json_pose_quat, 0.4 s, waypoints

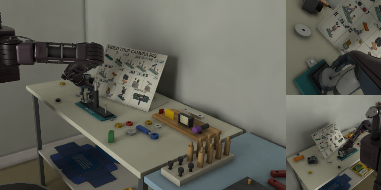R 459 -29 32, 1 -4 -100, 96 26 0, 37, tips 13 15 105, 20 65 105, 5 64 105, -8 35 47, -19 36 42. Base. Camera -287 -1436 636, 59 74 -34, 79 -61 3
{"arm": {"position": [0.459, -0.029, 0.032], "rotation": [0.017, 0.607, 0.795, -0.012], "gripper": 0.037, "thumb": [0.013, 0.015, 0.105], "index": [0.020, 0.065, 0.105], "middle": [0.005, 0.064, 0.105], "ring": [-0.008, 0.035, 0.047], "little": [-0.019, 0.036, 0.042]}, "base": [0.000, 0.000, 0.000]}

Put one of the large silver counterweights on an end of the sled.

{"arm": {"position": [0.460, -0.029, 0.032], "gripper": 0.039, "thumb": [0.013, 0.012, 0.105], "index": [0.020, 0.068, 0.105], "middle": [0.005, 0.067, 0.105], "little": [-0.018, 0.036, 0.042]}}
